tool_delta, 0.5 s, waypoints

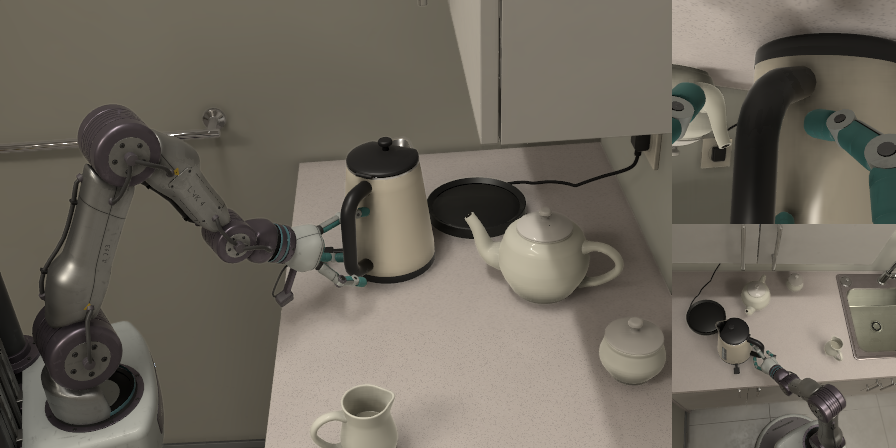R -56 836 1199, 74 52 43, -27 -35 90, 85, tips 0 -53 123, 17 10 124, -65 37 120. Camera 913, -5 54 84, 100 9 0

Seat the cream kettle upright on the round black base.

R481484517504499503499t500499499i500501501m500500500
